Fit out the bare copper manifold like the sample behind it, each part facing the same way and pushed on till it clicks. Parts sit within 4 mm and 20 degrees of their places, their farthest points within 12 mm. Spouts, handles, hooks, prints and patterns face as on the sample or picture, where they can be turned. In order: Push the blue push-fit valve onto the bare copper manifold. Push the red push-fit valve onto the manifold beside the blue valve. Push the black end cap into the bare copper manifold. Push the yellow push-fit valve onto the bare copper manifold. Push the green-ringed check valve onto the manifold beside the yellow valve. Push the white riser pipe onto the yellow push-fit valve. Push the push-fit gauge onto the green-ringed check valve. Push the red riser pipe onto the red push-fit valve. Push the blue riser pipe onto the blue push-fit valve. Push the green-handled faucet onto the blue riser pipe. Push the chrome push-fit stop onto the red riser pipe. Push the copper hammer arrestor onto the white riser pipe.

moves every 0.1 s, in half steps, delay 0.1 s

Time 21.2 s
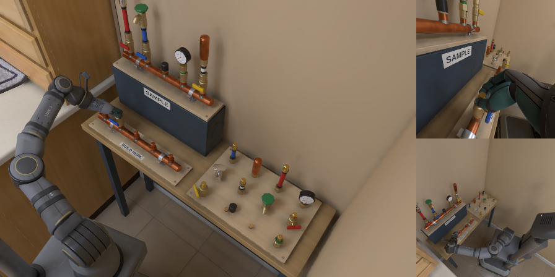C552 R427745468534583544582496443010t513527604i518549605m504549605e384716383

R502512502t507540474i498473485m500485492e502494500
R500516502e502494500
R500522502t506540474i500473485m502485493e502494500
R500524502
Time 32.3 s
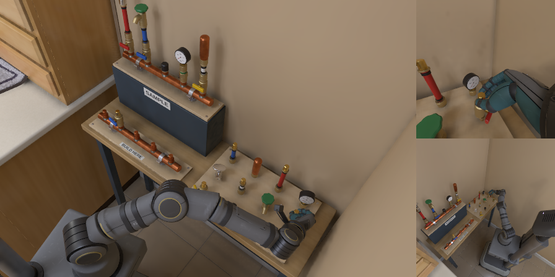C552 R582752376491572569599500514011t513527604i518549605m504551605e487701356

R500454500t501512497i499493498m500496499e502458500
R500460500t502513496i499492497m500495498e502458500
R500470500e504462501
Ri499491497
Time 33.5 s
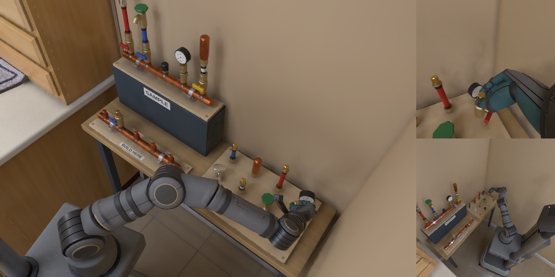C552 R577742379492572569599500512010t513527604i517550605m503549604e483685360

R399458567498510500500
R392458573498510500500
R391460575498510500500
R389462578498510500500e387426497
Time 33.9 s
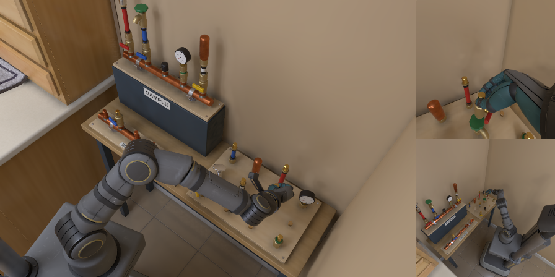C552 R562735390496572569600499506010t513527604i517550605m503549604e469673364

R390466580498512502500
R390470580498512502500
R390474580498512502500t500512496
R390474580498512500500
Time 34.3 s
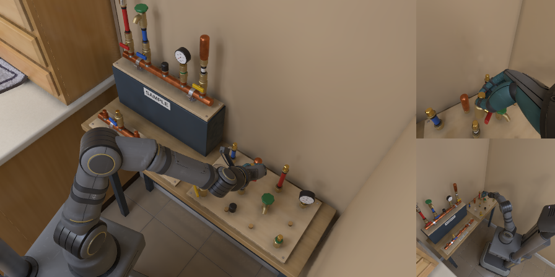C552 R542729404501573568600500499010t513527604i517550605m503549604e450660362

R390476580498512500500
R390478580498514500500
R390480580498514500500
R387482578498514500500
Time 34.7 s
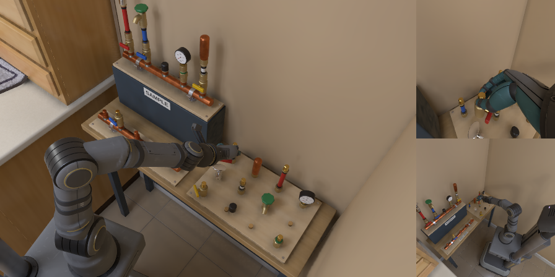C552 R523725418506573568600500491010t512527604i517550605m503549604e438655350

R387484576498514500500
R387484576498514500500
R387486576498514500500
R385486575498514502500
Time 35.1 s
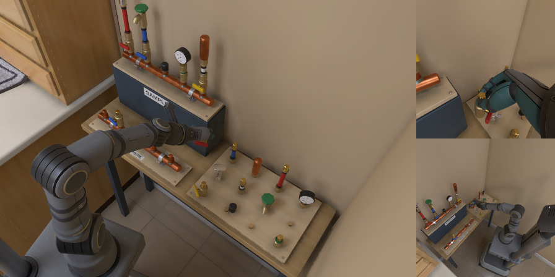C552 R504722432512574566598500482010t512527604i517550605m503549604e435654344

R384488573498514502500
R382488573498514500500
R382490571498514500500
R382490571498514500500
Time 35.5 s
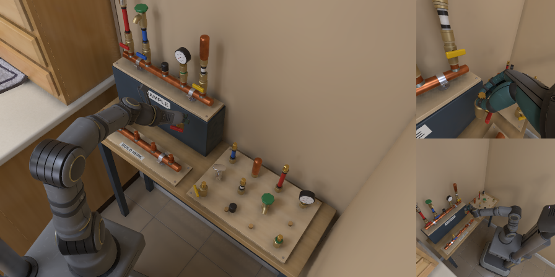C552 R481720446518575564596500473010t512527604i517550605m503549604e431654352

R381492569498514500500
R381494567498514500500
R379496566498514500500
R378498564498514502500
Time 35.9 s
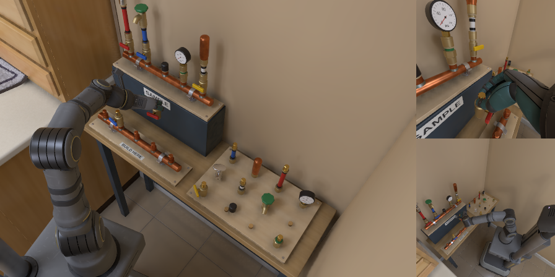C552 R460719458524576561593499464010t512527604i517550605m503549604e425658364

R378500562500512502500
R377504560500512502500
R379508557500512500500
R377514556498512500500
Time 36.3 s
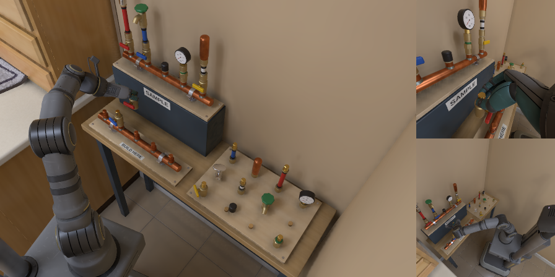C552 R441719467527576559591500458010t512527604i517550605m503549604e420664373

R378522553498510500500
R381534549500510502500
R392552542500510502500
R409568533500508502500
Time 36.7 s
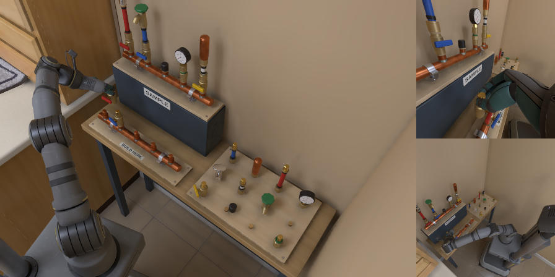C552 R420724477531577555587499451010t512527604i517550605m503549604e410678387

R441572520
R467562511502502500500
R489538504
R498518500
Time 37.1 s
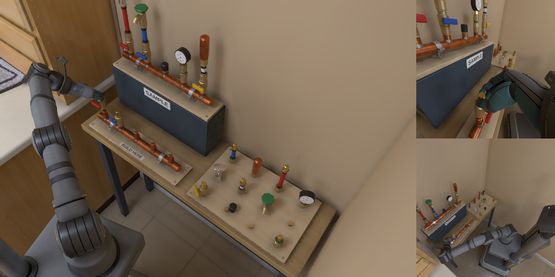C552 R410736480533577554586499448010t512527604i517550605m503549604e403696395

hold
hold
hold
hold
R502498500
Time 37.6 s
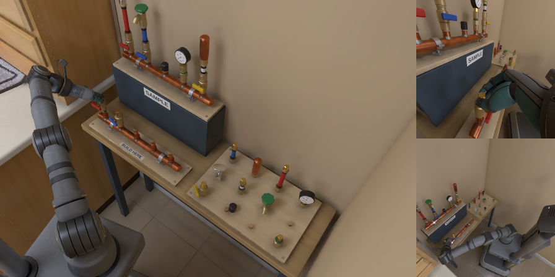C552 R409738480533577555586500449010t512527604i517550605m503549604e403697395

R502500500498500502500
R504504501495498503500
R506508501494498501500
R504510501496498501500
R502512500
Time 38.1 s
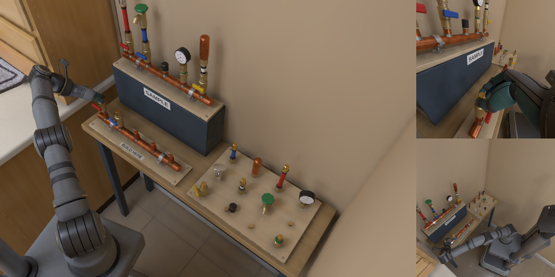C552 R410739481532579553586499449010t512527604i517550605m503549604e403698396

R502512500
R502514500
R502512500
R502512500
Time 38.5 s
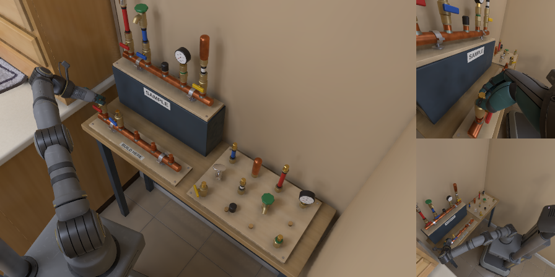C552 R410741481532579553586499450010t512527604i517550605m503549604e403699396

R502512500
R502512498
R502512498
R502510500
